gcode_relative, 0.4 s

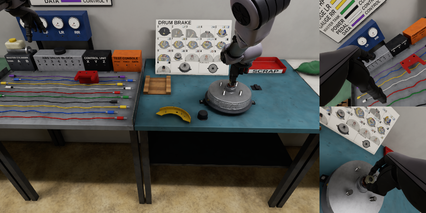R 231 -538 125, 0 0 -100, 97 -23 0, 9, tips 14 30 124, 22 63 126, 5 45 63, -12 43 56, -28 40 51. L 335 328 300, 0 0 -100, -100 0 0, 96, tips 15 12 123, 26 -105 124, 5 -106 125, -16 -106 122, -40 -102 103. Base. Camera -588 -223 635, 78 1 -63, 1 -100 -1

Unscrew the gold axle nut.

T1 G91 G1 X0.6 Y0.5 Z-0.8 A-0.2 B0.0 C19.4 S0.0
